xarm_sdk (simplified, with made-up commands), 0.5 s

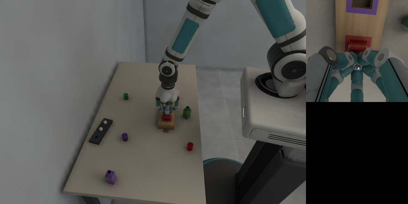R 460 16 91, 0 0 -100, -78 63 0, 9, tips 0 -12 145, 11 -3 145, 8 10 146, -7 10 145, -12 -3 146. Base. Camera 322 670 771, 22 -69 -68, -96 -29 -2
arm.set_servo_cartesian([459.8, 15.8, 90.7, 180.0, 0.0, -128.7])
arm.set_gripper_position(46)
arm.move_thumb(0.0, -11.9, 145.0)
arm.move_index(10.8, -3.0, 145.1)
arm.move_middle(8.0, 10.5, 145.9)
arm.move_ring(-6.9, 9.6, 145.5)
arm.move_little(-12.1, -3.4, 145.7)
base.move(0.0, 0.0, 0.0)

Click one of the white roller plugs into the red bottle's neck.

arm.set_servo_cartesian([459.3, 16.4, 96.9, 180.0, -0.1, -128.8])
arm.set_gripper_position(106)
arm.move_thumb(0.0, 11.1, 128.7)
arm.move_index(-21.0, 7.0, 118.2)
arm.move_middle(-12.5, -16.9, 118.8)
arm.move_ring(13.7, -16.8, 118.2)
arm.move_little(19.9, 7.0, 119.0)
base.move(0.1, 0.0, 0.0)
